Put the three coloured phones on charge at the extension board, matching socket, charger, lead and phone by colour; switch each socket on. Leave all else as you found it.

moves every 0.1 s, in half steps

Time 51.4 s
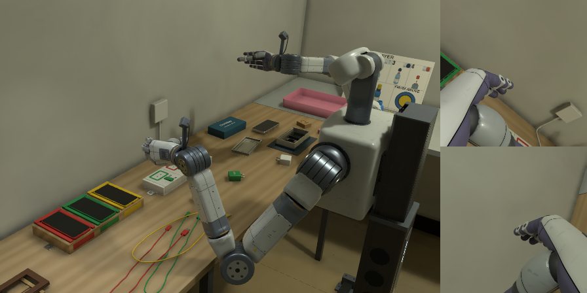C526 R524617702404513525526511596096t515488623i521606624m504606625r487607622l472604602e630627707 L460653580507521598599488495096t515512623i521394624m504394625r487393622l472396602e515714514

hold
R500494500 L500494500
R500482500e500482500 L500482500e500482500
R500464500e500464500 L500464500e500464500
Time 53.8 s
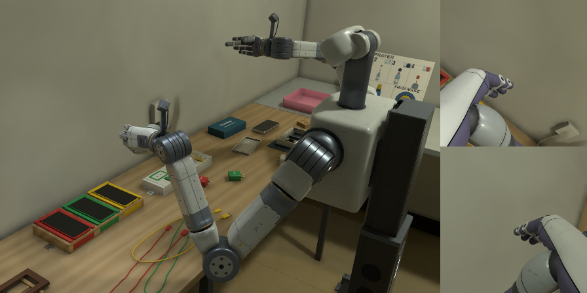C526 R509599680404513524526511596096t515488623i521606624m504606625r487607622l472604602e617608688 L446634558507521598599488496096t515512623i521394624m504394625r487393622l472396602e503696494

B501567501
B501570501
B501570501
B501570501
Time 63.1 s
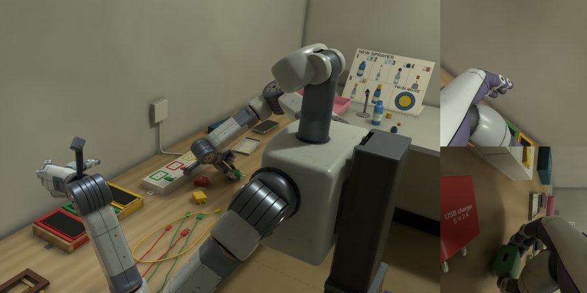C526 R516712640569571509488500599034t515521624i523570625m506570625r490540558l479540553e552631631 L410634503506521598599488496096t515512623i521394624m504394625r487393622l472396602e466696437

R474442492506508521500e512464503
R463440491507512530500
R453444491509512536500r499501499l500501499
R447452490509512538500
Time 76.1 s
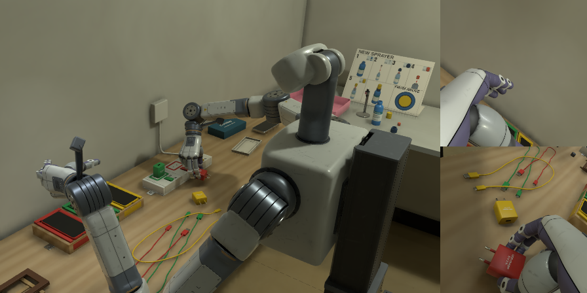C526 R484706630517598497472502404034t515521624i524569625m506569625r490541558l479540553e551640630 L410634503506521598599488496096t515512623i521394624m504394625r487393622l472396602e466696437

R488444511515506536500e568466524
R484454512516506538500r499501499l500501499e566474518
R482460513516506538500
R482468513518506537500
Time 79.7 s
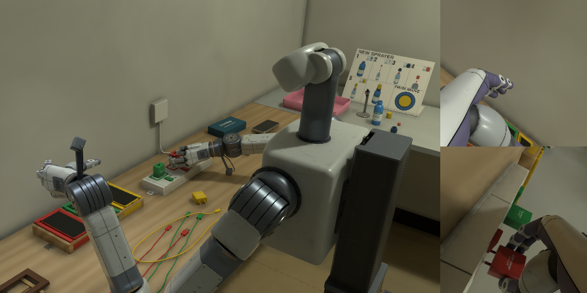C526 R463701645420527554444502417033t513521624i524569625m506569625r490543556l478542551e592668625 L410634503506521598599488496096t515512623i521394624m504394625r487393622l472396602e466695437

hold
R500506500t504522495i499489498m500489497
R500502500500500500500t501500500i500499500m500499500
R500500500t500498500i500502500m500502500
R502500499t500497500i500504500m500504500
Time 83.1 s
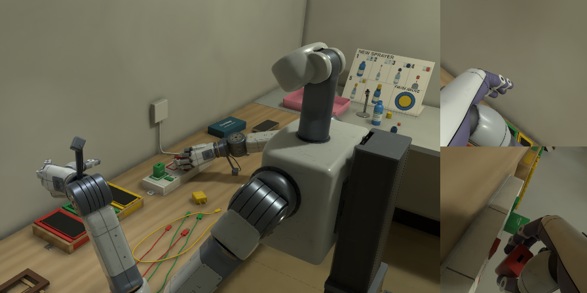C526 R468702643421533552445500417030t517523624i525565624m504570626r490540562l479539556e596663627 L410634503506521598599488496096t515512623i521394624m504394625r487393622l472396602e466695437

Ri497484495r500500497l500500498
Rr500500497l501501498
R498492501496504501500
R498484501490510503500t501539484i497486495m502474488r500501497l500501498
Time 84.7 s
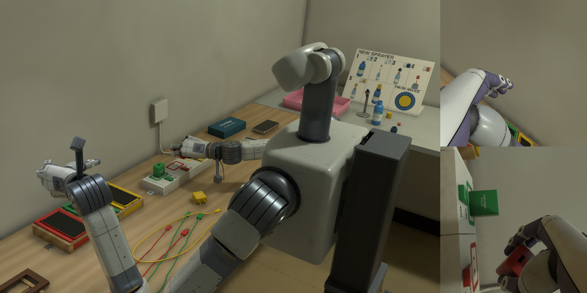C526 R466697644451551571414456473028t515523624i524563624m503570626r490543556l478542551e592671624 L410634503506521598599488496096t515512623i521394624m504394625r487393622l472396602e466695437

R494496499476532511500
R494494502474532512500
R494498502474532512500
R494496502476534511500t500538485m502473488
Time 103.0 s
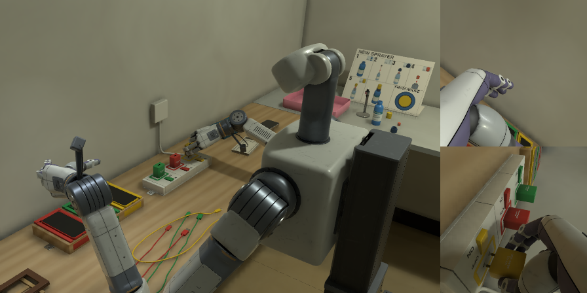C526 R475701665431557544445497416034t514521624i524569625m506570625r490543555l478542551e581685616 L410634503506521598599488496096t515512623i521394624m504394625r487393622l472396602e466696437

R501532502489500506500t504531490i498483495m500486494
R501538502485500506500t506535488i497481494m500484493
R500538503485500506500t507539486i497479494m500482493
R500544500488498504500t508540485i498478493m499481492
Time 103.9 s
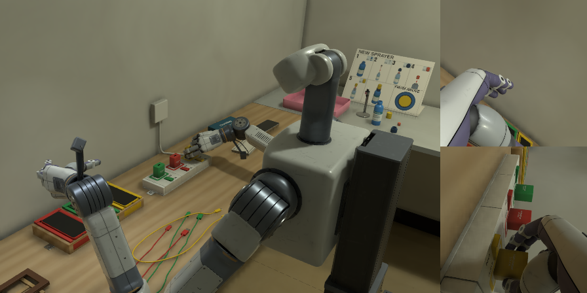C526 R476705665427556539445485418033t508522623i524569625m505572625r490543555l478542551e580689613 L411634502506520598599488496096t515512623i521394624m504394625r487393622l472396602e466696437

R500512500t503511498i499494499m500495499
R500506500500500500500t500499500i500501500m500501500
R500502500t500497500i500503500m500503500
R505492496t500495500i500504500m500504500
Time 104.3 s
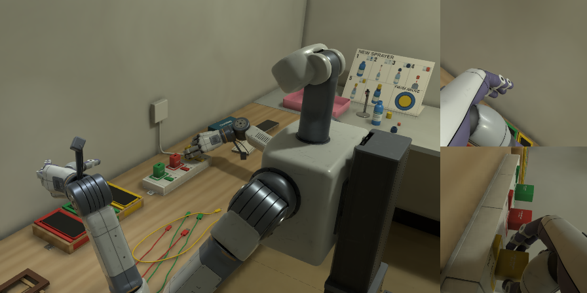C526 R476706665427555539445485418039t507519623i523572626m505575625r490543555l478542551e581689612 L410634503506521598599488496096t515512623i521394624m504394625r487393622l472396602e466696437

R512476493t504484500i500517499m500516499r500498504l501498503
R523454488t506485501m501514500l500499503
R529436486t505490501i500511500m501509500r500498507l500498505
R524416489t503498500r500500504l500499503
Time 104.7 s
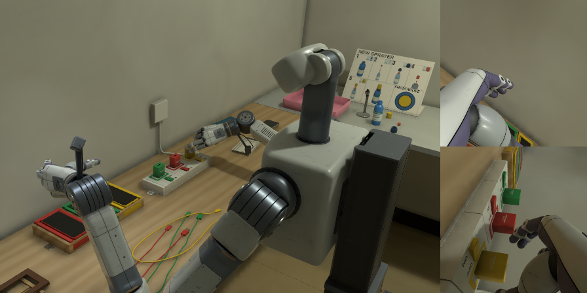C526 R481696663427555539445485418069t513505624i523588625m506589625r490541561l478540555e586688613 L410634503506521598599488496096t515512623i521394624m504394625r487393622l472396602e466696437

R514412492t502500500r500500502
R505424496r500500502l500500502
R502444499e506476518
R500470500r500500502
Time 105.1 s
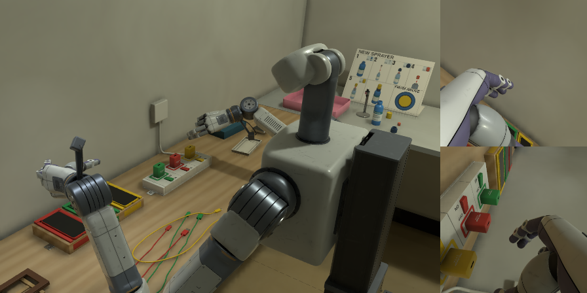C526 R482682662427555539445485418069t515505624i523588626m506589625r490541564l478540558e588683617 L410634503506521598599488496096t515512623i521394624m504394625r487393622l472396602e466696437

Rr500500502l501500501
R500502500l501500501
Rr500499501
Rl500500501
R500500500 B500498500
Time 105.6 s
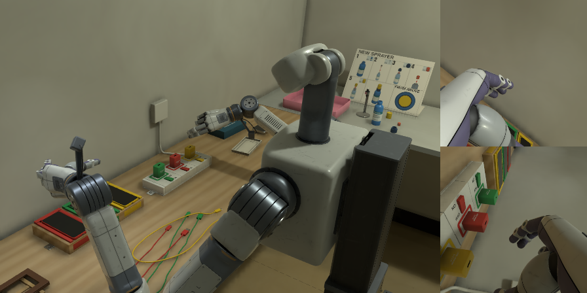C526 R482682662427555539445485418069t515505624i523588626m506589625r490540566l479540559e588682618 L410634503506521598599488496096t515512623i521394624m504394625r487393622l472396602e466696437

B500492500
B500482500
B500472500
B499463501
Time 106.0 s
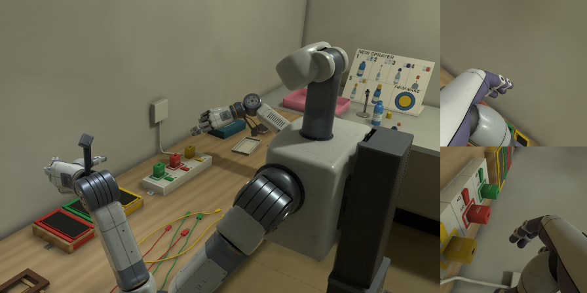C526 R486681669427556539445486418069t515505624i523588626m506589625r490540566l478540559e592682623 L414634509506520598599488496096t515512623i521394624m504394625r487393622l472396602e469696443

B499455501
B499448501
B499441501
B498437501
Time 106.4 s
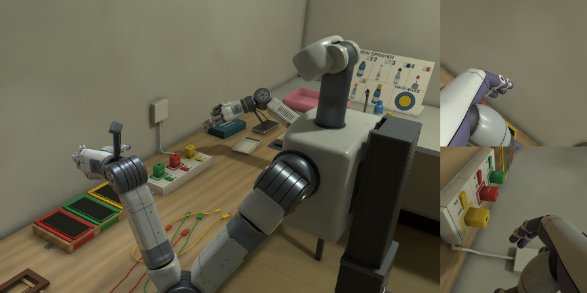C526 R498681688426555539445486417069t515505624i523588626m506589625r490540566l478540559e603682641 L427634528506520598599488497096t515512623i521394624m504394625r487393622l472396602e481696460

B498433501
B499430501
B498427501
B498428501
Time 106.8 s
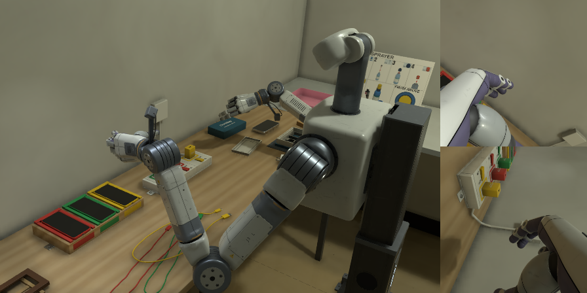C526 R514682712426556539446485417069t515505624i523588626m506589625r490540566l478540559e619682665 L443634552506521598599488497096t515512623i521394624m504394625r487393622l472396602e497696484

B498428501
B498431501
B498434501
B498440501
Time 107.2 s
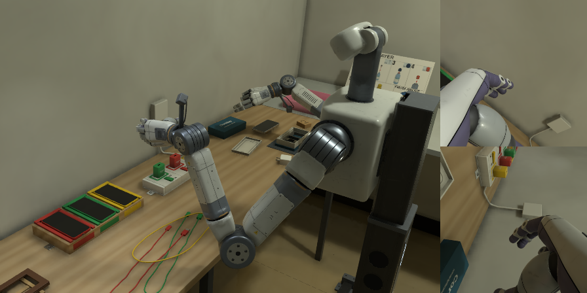C526 R529682736426555538446485417069t515505624i523588626m506589625r490540566l478540559e635682689 L459634576505521598599488497096t515512623i521394624m504394625r487393622l472396602e514696508

B498445501
B499452501
B499459500
B499469500
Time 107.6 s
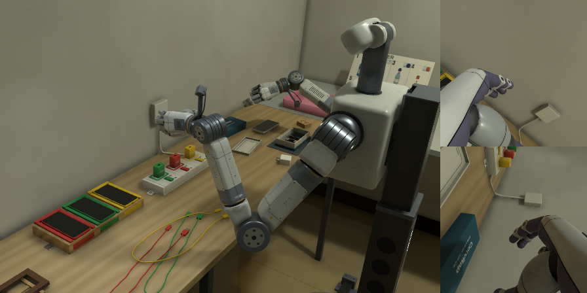C526 R540682752426555538446485417069t515505624i523588626m506589625r490540566l478540559e646682707 L470634592505521598599488497096t515512623i521394624m504394625r487393622l472396602e525696525

B499478500
B500487501
hold
hold
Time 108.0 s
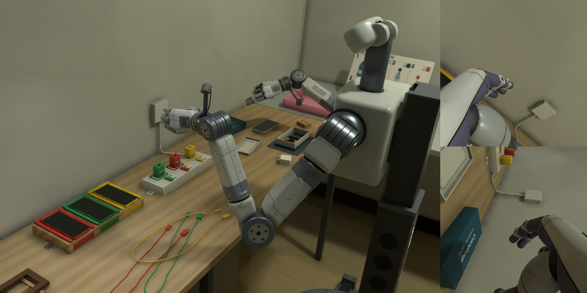C526 R542682756426555538446485417069t515505624i523588626m506589625r490540566l478540559e649682712 L472634595505521598599488498096t515512623i521394624m504394625r487393622l472396602e529696530

hold
hold
hold
hold
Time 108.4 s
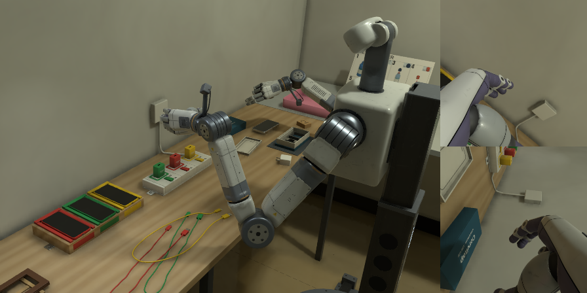C526 R542682755426555538446485417069t515505624i523588626m506589625r490540566l478540559e649682712 L472634595505521598599488497096t515512623i521394624m504394625r487393622l472396602e529696530

hold
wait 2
Li499500500m500504500
Li498500500m500524497r500516501l500505502
Li496500500m501550480r500543492l502529507
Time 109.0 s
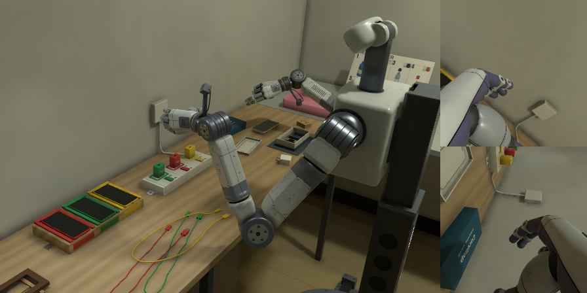C526 R542682755426555538446485417069t515505624i523588626m506589625r490540566l478540559e649682712 L472634595505521598599488498096t515512623i520394624m504403625r487398622l472397603e529696530

Li495500500m502554456r502561465l506557491
Lm502532457r503546448l507557463
Lm501511475l504531455
Ll500507469
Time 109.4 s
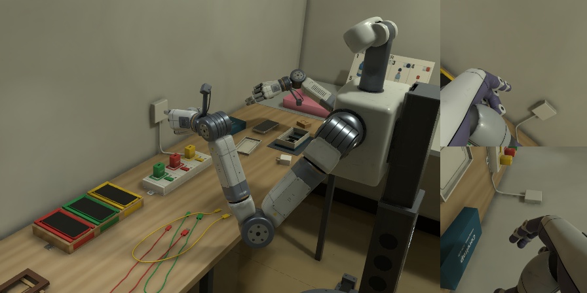C526 R542682755426555538446485417069t515505624i523588626m506589625r490540566l478540559e649682712 L472634595505521598599488498071t515512623i515396624m506455579r490460574l479462573e529696530

Lm500501495l500500490
Lt500497501i500503501r500499496l501499495
R506488501496502501500 L503498498497504502500t500488501i500512501
R513472500491506502500 L506496495492508506500t500489501i500512501
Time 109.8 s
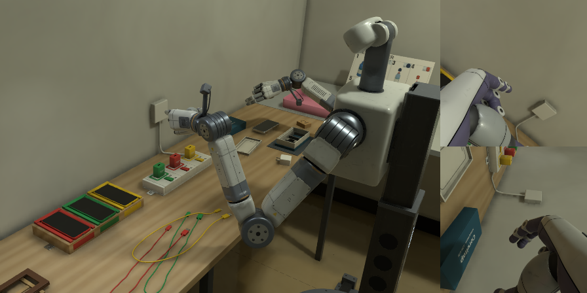C526 R542681755426556538446484417069t515505624i523588626m506589625r490540566l478540559e649682712 L472634595506521598599488497063t515508624i515402626m506456574r490460567l479461560e529695530

R528462501484514505500 L511508492484514512500t500489500i500510496r500500499
R541464501478520507500 L516528488476520515500t500491495i500510488
R552468503472522509500 L521550484473524518500t500489489i501512483
R555472503470524510500 L522564483473526518500t501488484i501510487
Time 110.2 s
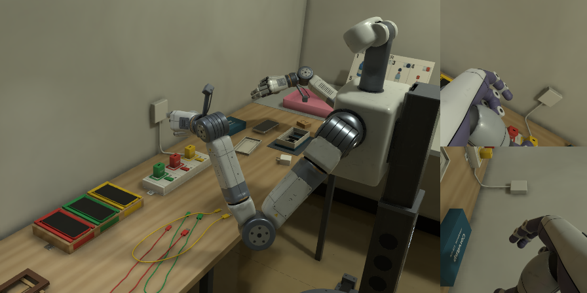C526 R549674756428558538438471427069t515505624i523588626m506589625r490540566l478540559e656682711 L476639592515535592599496486039t516492620i516420614m506456574r490460566l479461559e529694524

R558478504469524509500 L524572485473526518500t501490487i501510494
R558480504469524509500 L526578485472526519500t501488492i501510498
R559482505469524509500 L526580485472524519500t500490497i501512499
R561486504470524510500 L528582487472526519500t501489499i501505500
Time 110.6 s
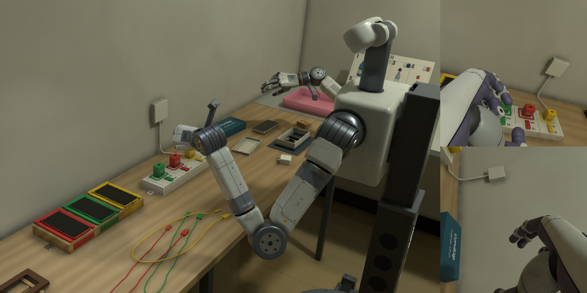C526 R561670756431562537430453447069t515505624i523588626m506589625r490540566l478540559e667683706 L481655589524554581595505469018t517478606i517433608m506456574r490460566l479461559e537696517

R561488504470524510500 L526584488473526518500i501504500e538512477
R561488504469524509500 L528588487473526518500t501495500i500502500e539512478
R559488505469524509500 L528592487472524519500t499504499i500503499e540510477
R559490505469524509500 L529592488472526519500t500494497i502512495m500500498r500500498l500500499e541506474
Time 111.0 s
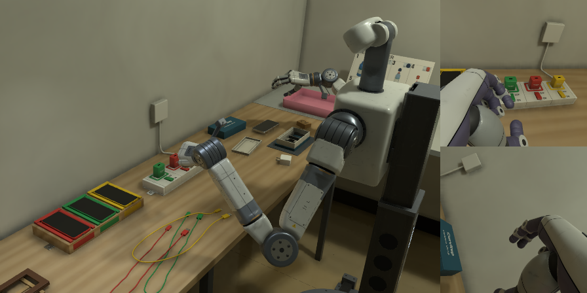C526 R573668757433565535426440470069t515505624i523588626m506589625r490540566l478540559e675686699 L487673586529571564587509451009t517471606i518436608m506456574r490460566l479461559e544699512

R558490504469524509500 L530592490472526519500t500498500i500501500m500500501r499500500l500500501e539504475
R558490504469526509500 L530594490472526519500t501490497i501508497m500500499r500500498l500500499
R558492504469526509500 L531596491472524519500t500501501i499494502m500500501r500500501l500500501
R556492505469524509500 L530596493472524519500i499495502
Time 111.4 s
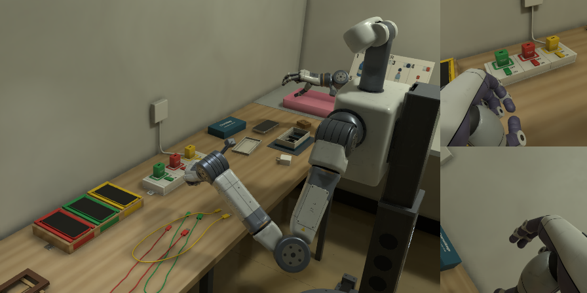C526 R585666757434568533427431497069t515505624i523588626m506589625r490540566l478540559e682688692 L492692583528585544576509436000t518465604i519443605m506457573r490460565l479461559e553700507

R552494503469522509500 L529594496473524518500
R548494504472522509500 L529588498475524516500t500502501
R538496504475520506500e525498476 L524572502480518513500
R527498502481516504500 L519554506486512508500
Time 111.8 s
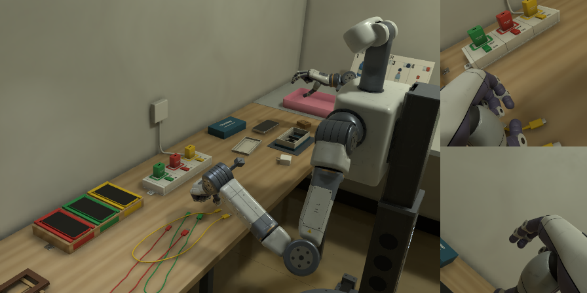C526 R595665758435570529433429521069t515505624i523588626m506589625r490540566l478540559e686689686 L498709582523594525564505424007t517469606i518437608m506457574r490460566l479461560e559699503

R514498502488510504500 L511530504494506505500
hold
L500502500
hold
hold
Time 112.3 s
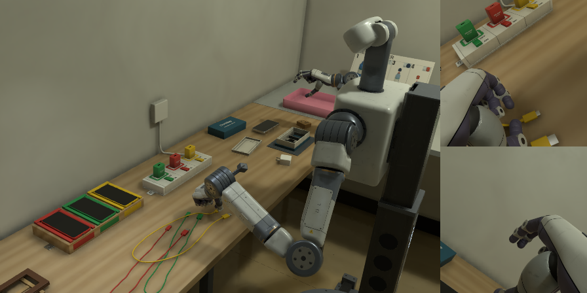C526 R596664758435570528435429528069t515505624i523588626m506589625r490540566l478540559e688689685 L499713582522595522562504422007t517469606i518437608m506457574r490460566l479461560e560700503

L508514507
L515528514
L515538514e522516513
L510534510500498500500e521514512
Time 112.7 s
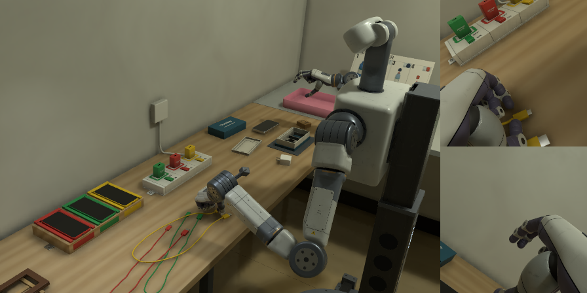C526 R596664758435570528435429528069t515505624i523588626m506589625r490540566l478540559e688689685 L501719584522595522562504422007t517469606i518437608m506457574r490460566l479461560e563701504

L503526508500494500500e518512511
L498516507500488500500
L494514509500478500500
L491514512500472500500
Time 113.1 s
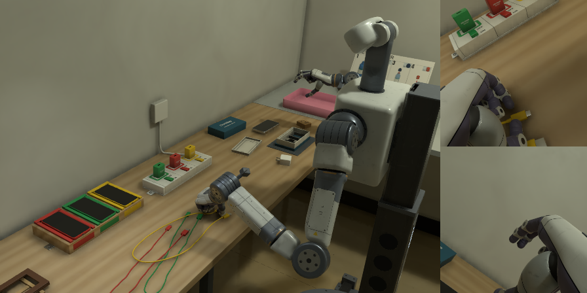C526 R597664758434570528435429528069t515505624i523588626m506589625r490540566l478540559e687689685 L501720585520595524570503429007t518469606i518437608m506457574r490460566l479461560e565703506

L494516512500476500500
L496518508500482500500t500501501
L500514503503490500500
hold
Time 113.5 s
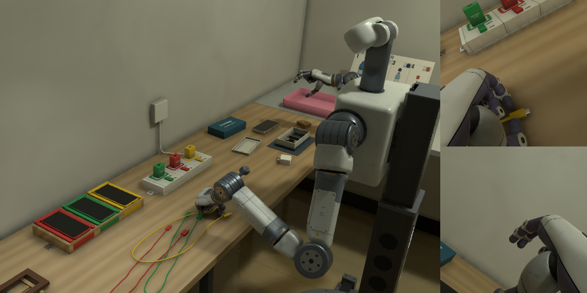C526 R597664758434570528435429528069t515505624i523588626m506589625r490540566l478540559e688689685 L500721587517595526577503436006t518468605i518437608m506457574r490460566l479461560e568706509

hold
Lt500503503
hold
hold
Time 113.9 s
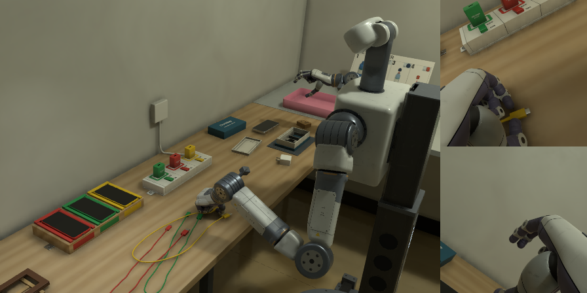C526 R597664758434570528435429528069t515505624i523588626m506589625r490540566l478540559e688689685 L500721587517595526577504436006t518468605i518437608m506457574r490460566l479461560e568706509

Lt500503504
Lt499503504
Lt500497502i501505500
hold
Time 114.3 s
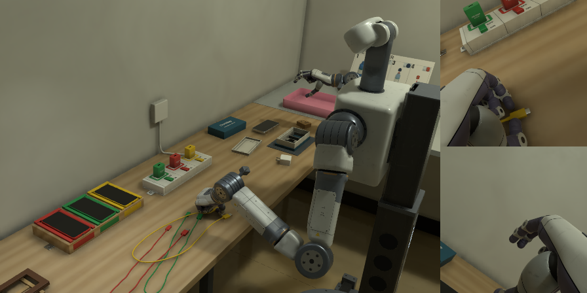C526 R597664758434570528435429528069t515505624i523588626m506589625r490540566l478540559e688689685 L500721587517595526577504436004t518467605i518440608m506457574r490460566l479461560e568706509

Lt500497501i501505500
Lt499498501i500505500
Lt499502501i499500500
Lt499499500i500503498m500500499r500500499l500500499
Lm500500498r500500497l500500498
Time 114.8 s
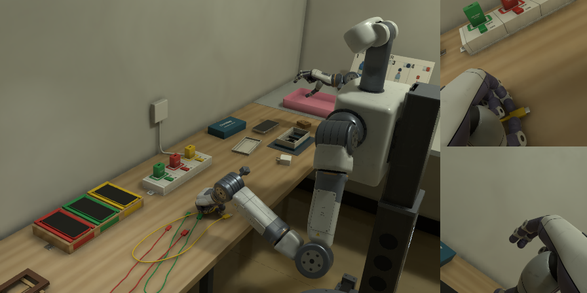C526 R597664758434570528435429528069t515505624i523588626m506589625r490540566l478540559e688689685 L500721587517595526577504436001t518466605i518443607m506457574r490460566l479461560e569706509

Lt500497500i501503499m500500497
Lt500498500l501500498
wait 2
L498508501i500504499m500500499r500499499
L498506501
L498502501
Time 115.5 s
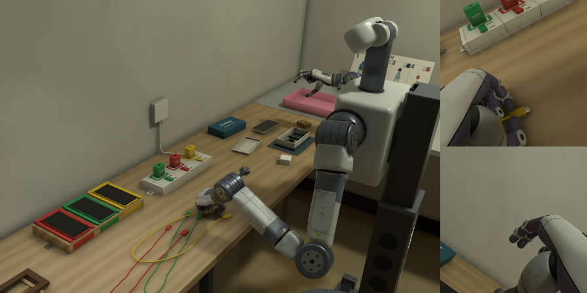C526 R597664758434570528435429528069t515505624i523588626m506589625r490540566l478540559e688689685 L500721587517595526577504436001t518465605i519443607m506457570r490459563l479461557e569706509

L498498501
L500490500
L500484500
L500480500r500500499l500500499
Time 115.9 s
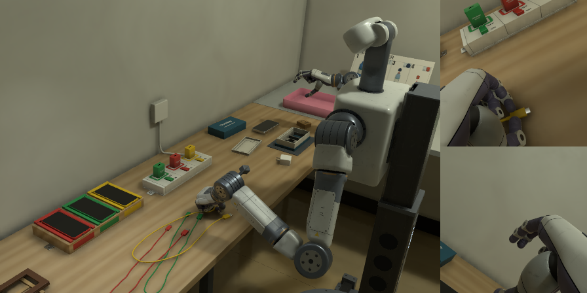C526 R596664758435570528435429528069t515505624i523588626m506589625r490540566l478540559e688689685 L500720587517595526577503436001t518466606i519443608m506457570r490459563l479461557e568705509

L500480500t500495498i501505498m500500498r500500498l500499498
L500480500t500494498i501506498m500500497r500500497l500500498
L500484500t500493497i501506497m500500497l500499498
Li501507497m500500497r500500497l500499498
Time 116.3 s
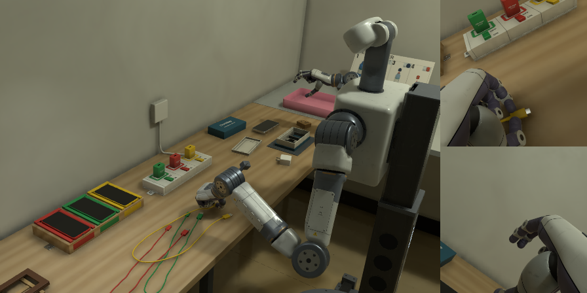C526 R596664758435570528435429528069t515505624i523588626m506589625r490540566l478540559e688689685 L500716587517595526577504436001t518466606i519444608m506457567r490459560l479460555e566705509

hold
Lm500499497r500499498l500499498
hold
L497498500
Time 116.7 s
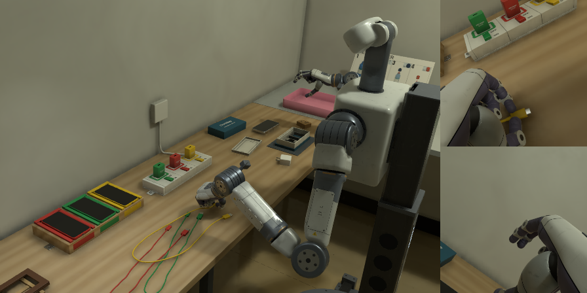C526 R596664758435570528435429528069t515505624i523588626m506589625r490540566l478540559e688689685 L500716587517595526577504436001t518466607i518444608m506456563r490458557l478458552e566705509

L494488499498496497500m500499499r499499498l500500499
L488478497494492492500
L479474496491486484500
L468476491488480477500
